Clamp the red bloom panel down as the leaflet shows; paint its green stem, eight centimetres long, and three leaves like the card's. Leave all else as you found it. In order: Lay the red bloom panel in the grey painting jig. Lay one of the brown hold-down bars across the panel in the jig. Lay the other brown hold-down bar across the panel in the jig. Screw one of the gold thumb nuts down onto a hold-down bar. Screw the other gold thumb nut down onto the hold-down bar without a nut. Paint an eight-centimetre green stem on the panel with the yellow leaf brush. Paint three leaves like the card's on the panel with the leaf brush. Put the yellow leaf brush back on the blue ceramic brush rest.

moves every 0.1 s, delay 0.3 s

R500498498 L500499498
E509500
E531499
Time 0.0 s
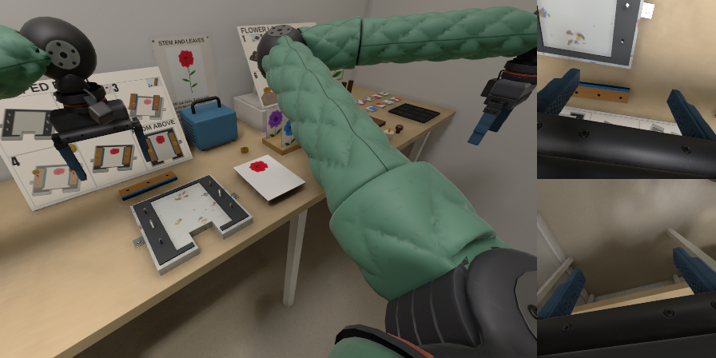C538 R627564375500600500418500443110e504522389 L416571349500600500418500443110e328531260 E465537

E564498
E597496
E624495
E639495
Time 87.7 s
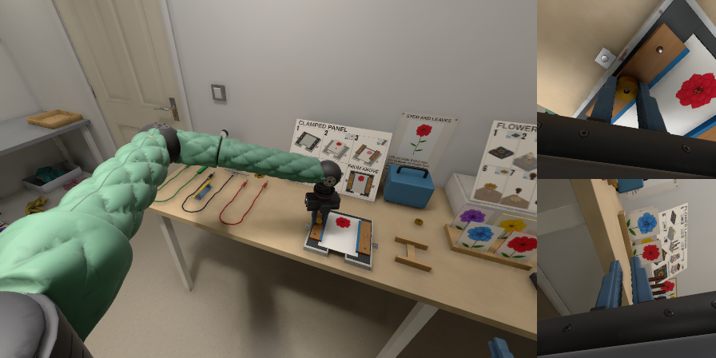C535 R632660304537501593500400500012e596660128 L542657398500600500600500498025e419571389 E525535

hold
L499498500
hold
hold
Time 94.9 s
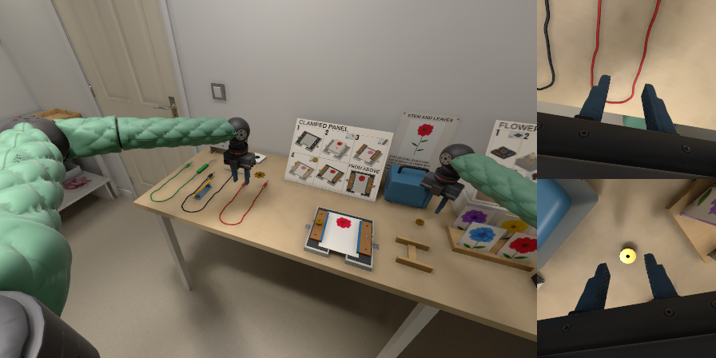C536 R645648406500600500562500421044e658590279 L469635431500600500592500461040e362557364 E525535

hold
R499503497
R497509496
R495517495
R493522495
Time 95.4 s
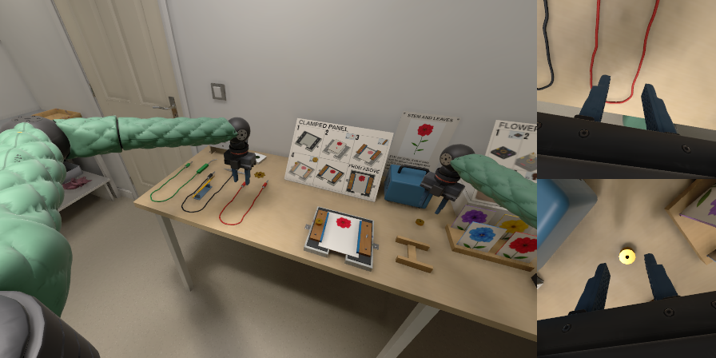C536 R645648406500600500562500421044e658590279 L469635431500600500592500461040e362558364 E525535

R493524495
R496522496
R498519497
R500514498
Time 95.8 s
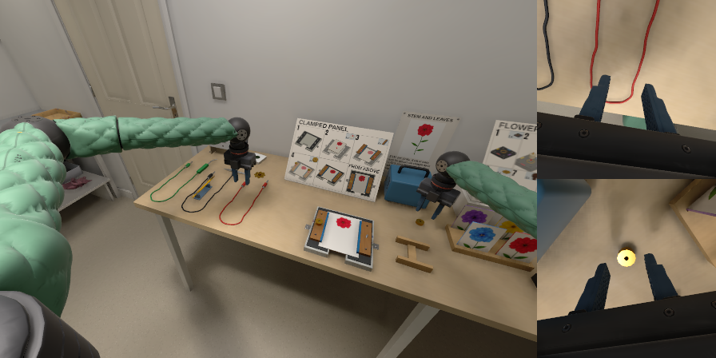C536 R643655404500600500562500421044e658594278 L469635431500600500592500461040e362558364 E525535

R500509499
R500505499
R500502499
R501500498
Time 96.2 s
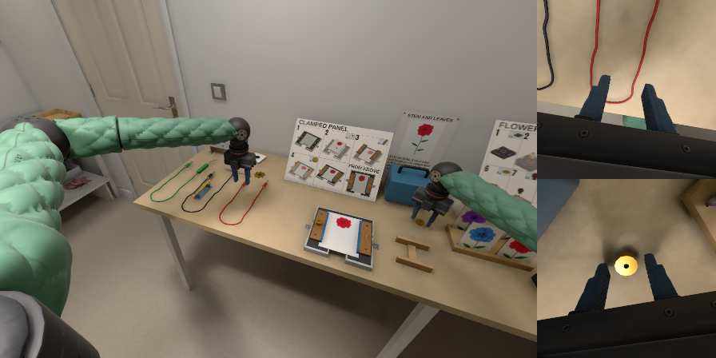C536 R642663404500600500562500421044e657598277 L469635431500600500592500461040e362558364 E525535

hold
R501498499500500500471
Re493500509
hold
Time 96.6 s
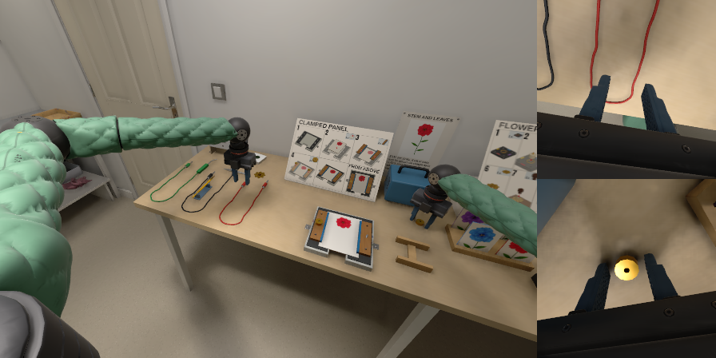C536 R642666404500600500562500421044e656599277 L469635431500600500592500461040e362558364 E525535

hold
hold
hold
hold
